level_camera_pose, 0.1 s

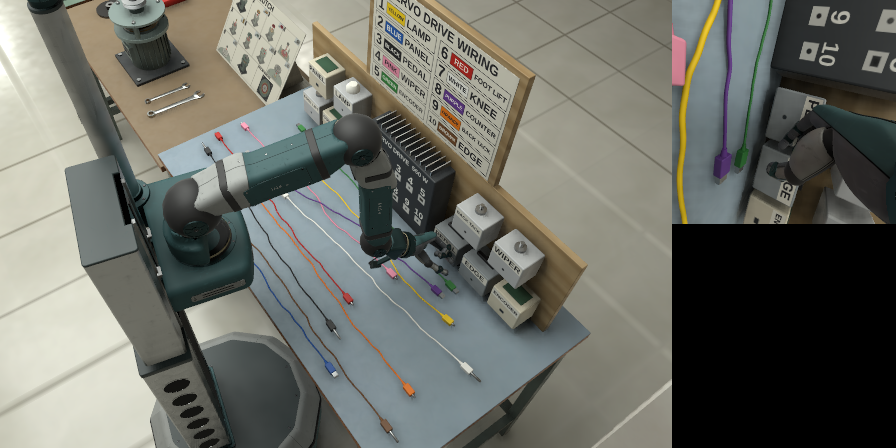R 288 1291 824, 71 57 -40, 46 5 89, 14, tips 15 26 124, 15 67 125, 6 44 74. Base. Camera 2158, 0 80 59, 100 0 0
R572823456571557460546505589014t500500500i500500500m500500500 B500500500

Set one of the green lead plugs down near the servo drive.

R573825455571557459547505588014
